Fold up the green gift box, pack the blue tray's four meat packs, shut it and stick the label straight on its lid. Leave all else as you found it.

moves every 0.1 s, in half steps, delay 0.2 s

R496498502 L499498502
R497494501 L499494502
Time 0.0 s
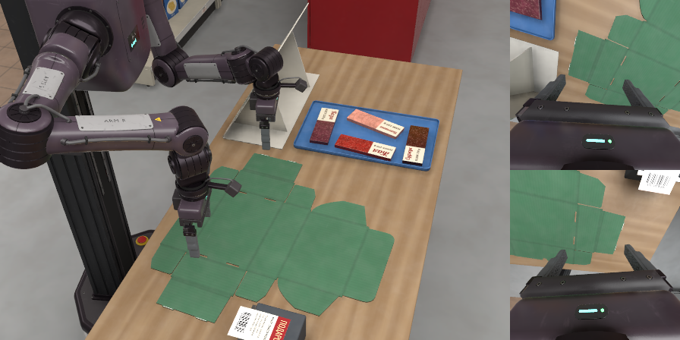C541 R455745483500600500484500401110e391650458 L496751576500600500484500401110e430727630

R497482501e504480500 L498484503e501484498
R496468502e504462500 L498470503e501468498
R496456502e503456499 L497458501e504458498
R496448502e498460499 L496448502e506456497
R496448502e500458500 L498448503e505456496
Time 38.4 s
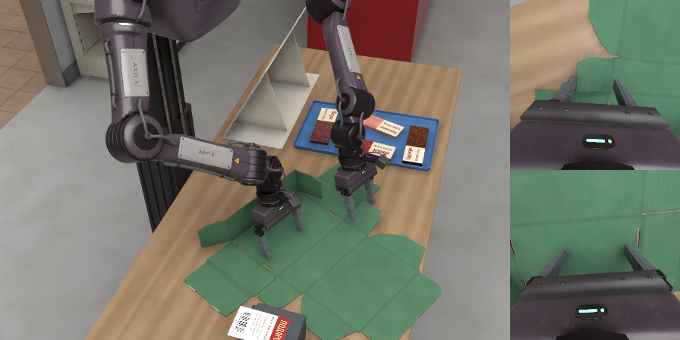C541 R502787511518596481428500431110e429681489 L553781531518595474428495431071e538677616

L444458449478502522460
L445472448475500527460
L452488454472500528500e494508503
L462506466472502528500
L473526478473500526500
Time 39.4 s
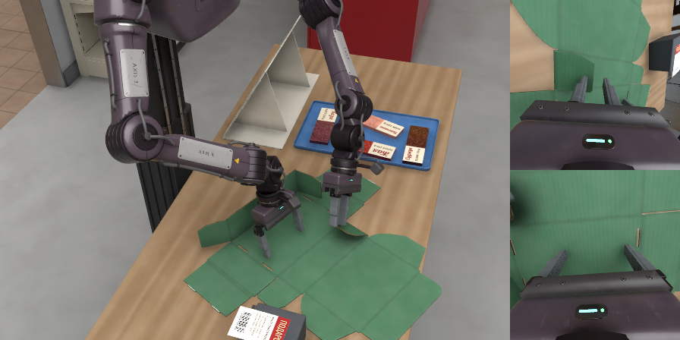C541 R502787511518596481428500431110e429681490 L535777513484580442439446442030e532682616

L510468510507500492500
L522440522513500485500
L536436537520500481500
L544444544523500476515e545470530
L531440530523500476500e537468512
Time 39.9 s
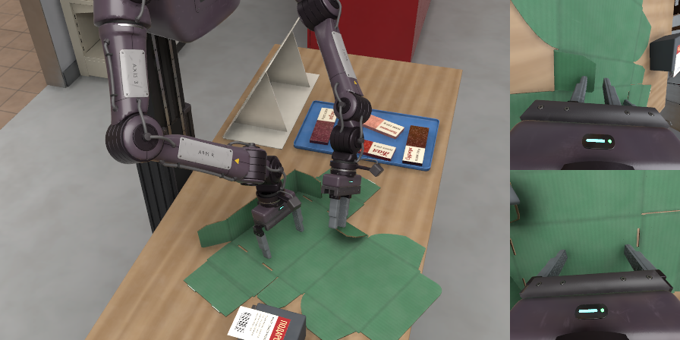C541 R502787511518596481428500431110e429681490 L536775514487582444437449441030e533682618

L512442519521500480540e525474496
L511478545522504490540
L519522584523508500540
L527540605524508502538
L525542609526510503500
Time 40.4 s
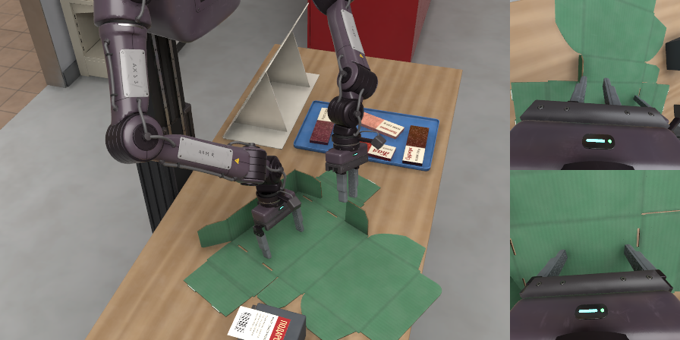C541 R502787511518596481428500431110e429681490 L543763524502593462429474434037e542675623

L525542606525510505500
L525540606525508505500e510490519
L525540606524508502500e511490518
L522536598522510501500
L513522563515506502500
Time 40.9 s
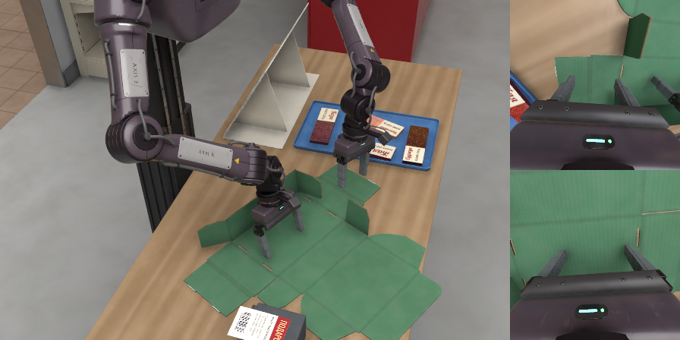C541 R502787511518596481428500431110e429681489 L550774553496599485425487436075e544673632

L504506521
hold
hold
L498500499
hold
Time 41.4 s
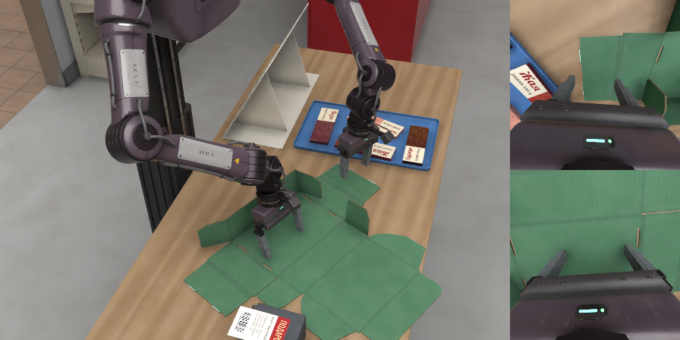C541 R502787511518596481428500431110e429681489 L553779567495600496422493438075e545672634

hold
L498500499
hold
hold
hold
L497528501
